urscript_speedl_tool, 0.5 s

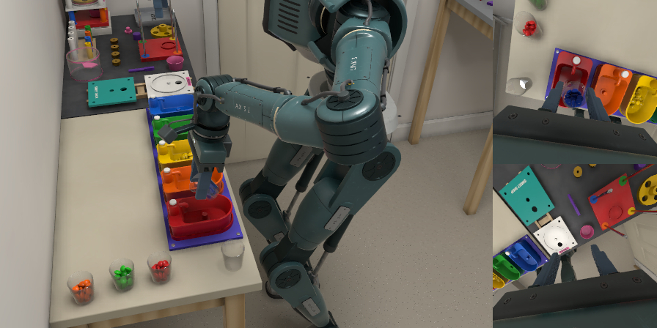R -235 592 1418, 0 100 0, 7 0 100, 60. L -96 697 799, -21 98 -5, -27 0 96, 43. Base. Camera 801, 0 63 78, 100 0 0

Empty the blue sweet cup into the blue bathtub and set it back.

speedl(in_tool([0.000, 0.000, 0.000, 0.00, 0.00, 0.00]), a=5) # right
rq_move(116) # right
speedl(in_tool([-0.044, 0.227, -0.007, 0.05, -0.37, -0.35]), a=5) # left
rq_move(161) # left
set_base([0.000, 0.000, 0.000])
